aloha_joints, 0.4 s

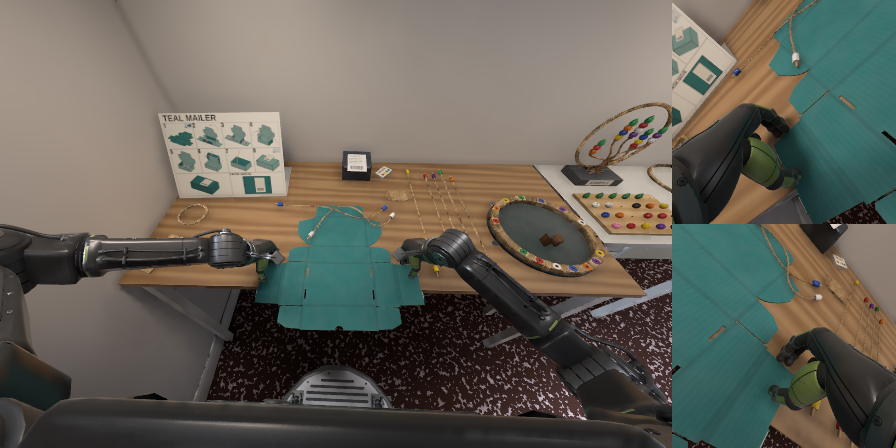R joints 22 41 -38 112 30 -78 36, 437 -201 818, -15 -2 -99, 98 15 -16, 36, tips 15 20 124, 24 71 125, 7 73 125, -9 41 66, -21 39 59. L joints 76 56 -111 117 36 -54 76, 417 214 820, -14 1 -99, -98 12 14, 57, tips 15 -10 124, 24 -82 125, 6 -82 126, -10 -40 66, -22 -39 60. Torso joints 452. Base. Head 2 50. Camera 99 3 1417, 64 2 -77, 4 -100 0
[1.328, 0.986, -1.936, 2.040, 0.625, -0.945, 1.331, 0.59, 0.015, -0.010, 0.124, 0.024, -0.082, 0.125, 0.006, -0.082, 0.126, -0.010, -0.040, 0.066, -0.022, -0.039, 0.060, 0.381, 0.718, -0.668, 1.961, 0.525, -1.354, 0.624, 0.38, 0.015, 0.020, 0.124, 0.024, 0.071, 0.125, 0.007, 0.073, 0.125, -0.009, 0.041, 0.066, -0.021, 0.039, 0.059, 0.452, 0.000, 0.000, 0.000, 0.036, 0.874]

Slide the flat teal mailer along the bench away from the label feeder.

[1.368, 0.983, -1.916, 2.065, 0.678, -1.001, 1.336, 0.44, 0.015, -0.018, 0.124, 0.024, -0.077, 0.125, 0.007, -0.076, 0.126, -0.010, -0.041, 0.066, -0.021, -0.039, 0.060, 0.422, 0.725, -0.676, 1.982, 0.536, -1.370, 0.636, 0.28, 0.015, 0.025, 0.124, 0.024, 0.066, 0.125, 0.007, 0.069, 0.125, -0.010, 0.041, 0.065, -0.021, 0.039, 0.059, 0.452, 0.000, 0.000, 0.000, 0.035, 0.874]
